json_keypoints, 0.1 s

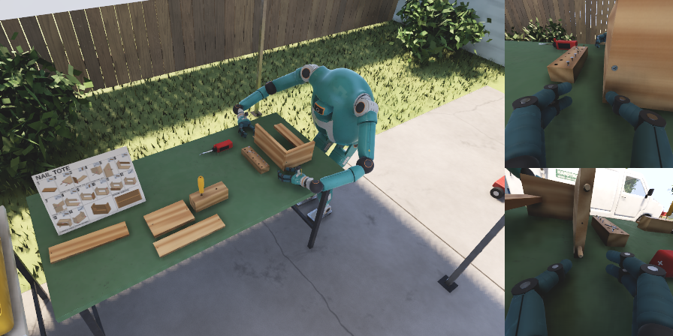R 524 -216 25, 20 96 -19, 96 -16 21, 50, tips 0 -34 145, 12 33 146, -12 33 146. L 549 177 33, 14 -96 -25, -99 -14 -4, 49, tips 0 33 145, 12 -33 146, -12 -33 146. Base. Camera 1526 1211 1359, -43 -59 -68, -83 55 5
{"right": {"points": [500.2, -331.5, 48.1, 490.9, -210.6, 18.0, 558.1, -221.9, 32.5], "thumb": [0.0, -33.7, 145.1], "index": [11.5, 33.1, 146.3], "middle": [-11.5, 33.0, 146.2]}, "left": {"points": [532.4, 291.4, 63.5, 515.3, 171.8, 32.0, 583.7, 181.3, 34.7], "thumb": [0.0, 33.5, 145.1], "index": [11.5, -32.7, 146.4], "middle": [-11.5, -32.7, 146.1]}, "base": [0.0, 0.0, 0.000]}

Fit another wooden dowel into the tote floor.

{"right": {"points": [517.8, -330.6, 52.8, 499.2, -210.9, 21.9, 568.2, -218.4, 30.4], "thumb": [0.0, -33.7, 145.0], "index": [11.5, 33.2, 146.3], "middle": [-11.5, 33.3, 146.1]}, "left": {"points": [532.6, 291.6, 63.6, 515.5, 172.0, 31.8, 584.0, 181.6, 34.5], "thumb": [0.0, 33.8, 145.2], "index": [11.5, -33.6, 146.4], "middle": [-11.5, -33.0, 146.1]}}
